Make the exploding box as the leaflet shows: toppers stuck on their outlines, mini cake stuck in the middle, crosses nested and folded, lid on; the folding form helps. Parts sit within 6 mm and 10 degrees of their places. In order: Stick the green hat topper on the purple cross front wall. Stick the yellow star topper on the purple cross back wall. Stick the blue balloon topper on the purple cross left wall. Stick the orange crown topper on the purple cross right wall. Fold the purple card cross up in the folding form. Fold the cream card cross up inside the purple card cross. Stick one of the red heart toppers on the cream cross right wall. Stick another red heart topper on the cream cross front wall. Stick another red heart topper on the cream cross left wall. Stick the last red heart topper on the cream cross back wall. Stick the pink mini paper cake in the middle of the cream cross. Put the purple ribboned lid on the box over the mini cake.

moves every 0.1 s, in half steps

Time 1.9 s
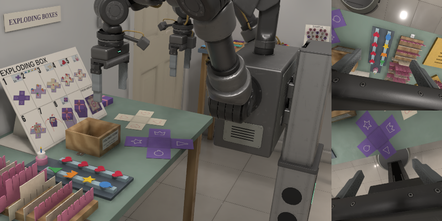C521 R515598595500600500542500591110e548517651 L467590508500600500458500409110e519518469

hold
B495500500
B484500500
B473500500
B473500500
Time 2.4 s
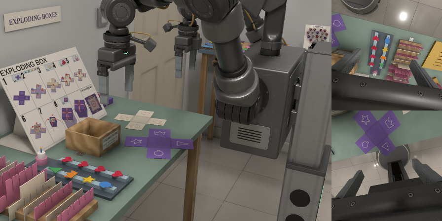C521 R520598593501600500542500591110e554517649 L471591506501600500458500409110e525518467

B484500500
hold
hold
hold
hold
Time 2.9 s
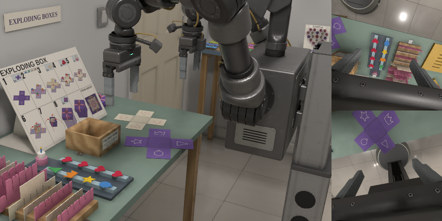C521 R523598591501600500542500591110e557517647 L475591504501600500458500409110e528518465

hold
hold
hold
hold
hold
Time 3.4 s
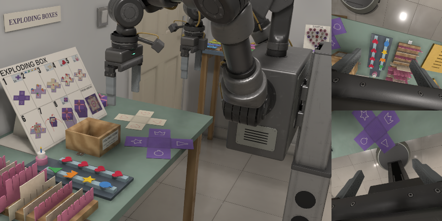C521 R524598591501600500542500591110e557517647 L476591504500600500458500409110e529518465

hold
hold
L502500498
L499502492502500500500
L502502486504498501500
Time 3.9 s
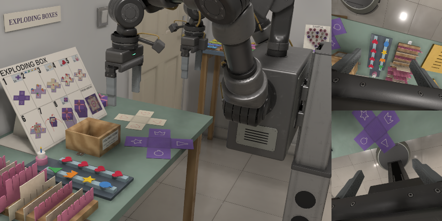C521 R524598591500600500542500591110e557517647 L476591503500600501459501409110e529518464

L505502477506496501500
L506504471507496503500
L507508467509498503500e521518465
L507512465510498502500e526524460
L509516462512496502500e527532453
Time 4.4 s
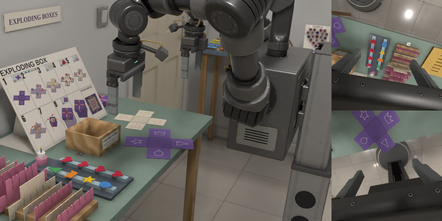C521 R524598591500600500542500591110e557517647 L478593495498600509461507408110e534523455

L512522460514496502500e527540448
L514526459516498502500
L514534461518500501500
L513540466518502499500
L512546472520504499500e518568445
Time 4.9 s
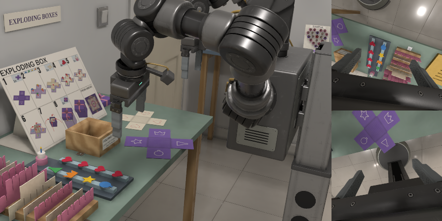C521 R524598591500600500542500591110e557517647 L481601485497597525461522410110e540537440

L513552482520506501500
L513558492522510501500
L512560502522512501500e497590452
L508562515522516499500e486590460
L506564527522520501500e475596467
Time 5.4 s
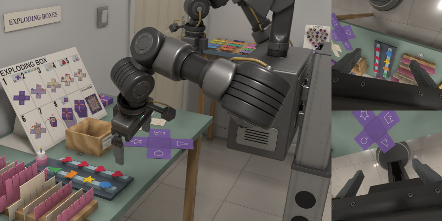C521 R524597591500600500542500591110e557517647 L484615484500591542454537420110e541559427

L504562540520524501500e466596475
L503556550519528503500e457590484
L503552560517532506500e448584493
L502546568517536506500e437580501
L503540572513538506500e429570511
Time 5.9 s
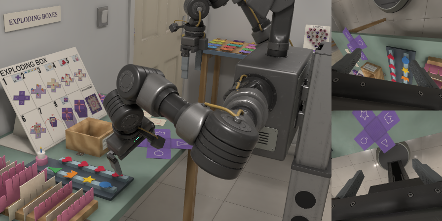C521 R524597591500600500542500591110e557517647 L485630499512582557432548445110e529582424

L503532576511540508500e424556521
L506526578508542511500e421542528
L505518574504542514500
L506514568502542516500e425518539
L505510564498542516500e424508546
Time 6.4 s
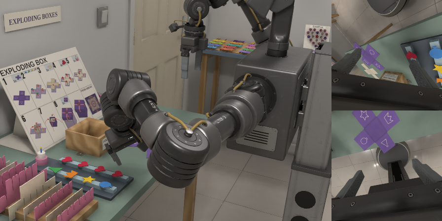C521 R524597591500600500542500591110e557517647 L486636518524581554412541477110e509592432

L504506556495542519500e428486549
L503500548493542519500e433470550
L504496538491540520500e443460549
L502496530487538520500e447452550
L499496520485534522500e459442549
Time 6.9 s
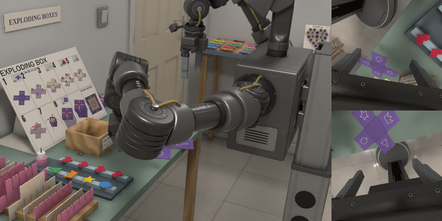C521 R524598591500600500542500591110e557517647 L486636528526588539404526506110e492585445

L496492513485532522500e467442547
L493490507485528520500e476438542
L490490501483526521500e482436539
L489488496483522519500e488438540
L488486490483520519500e495440535
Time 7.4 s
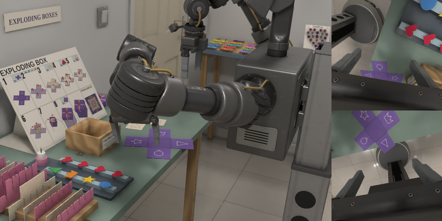C521 R524598591500600500542500591110e557517647 L484634529515597518405510529110e486569455

L488484488482518517500e498442531
L488484488484516515500e504444524
L490484487486512514500e505452521
L490486485488510512500e509460517
L490488487489508510500e508466515
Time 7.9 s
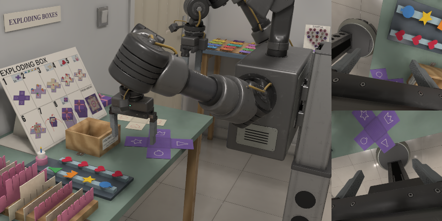C521 R524598591500600500542500591110e557517647 L481630526504600504408502539110e487556462

L492490489491506507500e508472513
L495490491493504507500e505478509
L497494494e505486505
L498498498
L500500500498500500500
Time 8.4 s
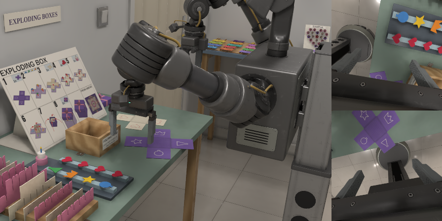C521 R524598591500600500542500591110e557517647 L480628524500600500409500542110e488551464

hold
L500500500
hold
R503500504 L498498498500500500460
R505500521500508500500 L484498486502500500460e510500486
R511500545500516500500 L463500471502500502460e517500477
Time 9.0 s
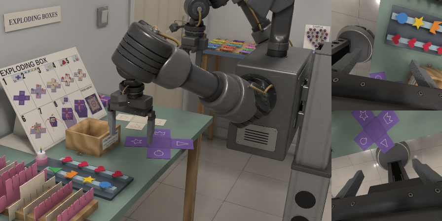C521 R525598592500600500543500590110e558517649 L479628523500600500409500542109e489551463

R519500584500530500500 L430502452e521500475
R528500617500542500500 L400506438500500502460e511506482
R533500639500550500500 L380522457498500500470e485514508
R533500643500552500500 L373542489e458516543
R534500645500552500500 L372560521e438518574
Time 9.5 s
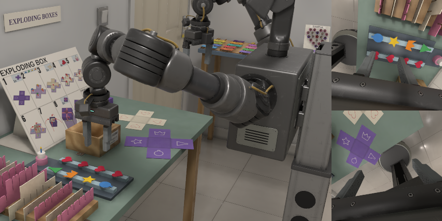C521 R531598621500600500573500569110e569520674 L454633513501600501409501542050e487553463

R534500645500552500500 L377566543e432528585
R536500644502552500500e599514578 L382572552e430536597
R535500642502552498500e600512562 L391572553e438540598
R535498640502552498500e600510546 L419564540
R533498643502552500500e589516543 L449550526
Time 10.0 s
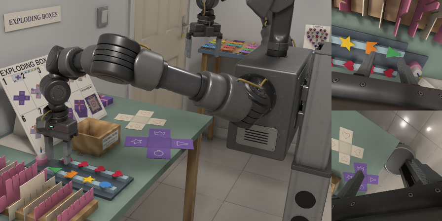C521 R539598654500600499594500534110e593525694 L428648523501600500409501542050e472562486

R535498642502552500500e584514532 L476530514e484526516
R534498634502548500500e570514524
R526498605502538500500e547514515 L500502502
R517498574502528500500e528512512
R508498539
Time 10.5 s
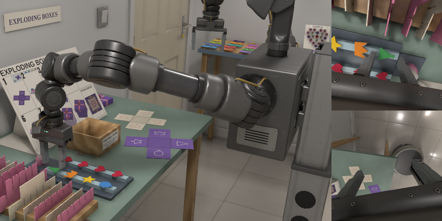C521 R547598687500600499600500493110e609529701 L423654525500600500409500542050e470565489

R502498516502506500500
hold
hold
hold
L500516500
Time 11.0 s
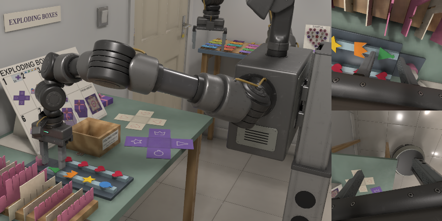C521 R548598689500600500599500490110e609530701 L423654525500600500409500542050e470565489

L500530500
L500526500
hold
L500504500
hold
hold
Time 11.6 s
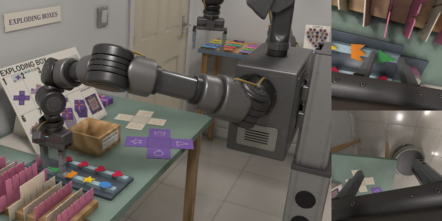C521 R548598689500600500600500490110e609529701 L423657525500600500409500542050e469567489

L500500500
L500498500
hold
hold
L500498500
hold
hold
L500500500500500500485
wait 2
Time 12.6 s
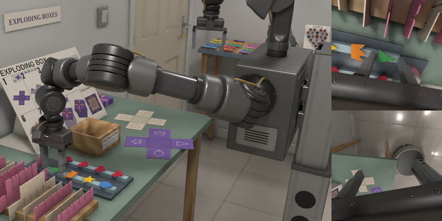C521 R547598689500600500600500490110e609529701 L423657525500600500409500542050e469567489

hold
hold
hold
L507490503500504500496
L516474510500512500500
L543460528500532500500
